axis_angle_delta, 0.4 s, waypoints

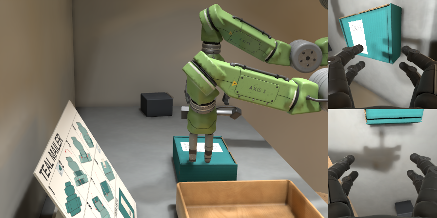R 479 -228 170, 4 0 -100, 100 -5 4, 104, tips 18 -60 147, 18 60 147, -18 59 147, -18 -60 147. L 557 93 132, -10 -55 -83, 15 81 -56, 71, tips 18 44 146, 18 -44 147, -18 -44 147, -18 44 146. Base. Camera 767 1185 517, -10 -96 -26, -99 10 2

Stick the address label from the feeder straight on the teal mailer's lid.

right position: 0.0 0.0 0.0; gripper: 10.3; thumb: 0.0 0.0 0.0; index: 0.0 0.0 0.0; middle: 0.0 0.0 0.0; ring: 0.0 0.0 0.0
left position: -1.5 4.2 4.1; gripper: 9.7; thumb: 0.0 1.5 0.1; index: 0.0 -1.5 0.0; middle: 0.0 -1.5 0.0; ring: 0.0 1.4 0.1
base: 0.0 0.0 0.0
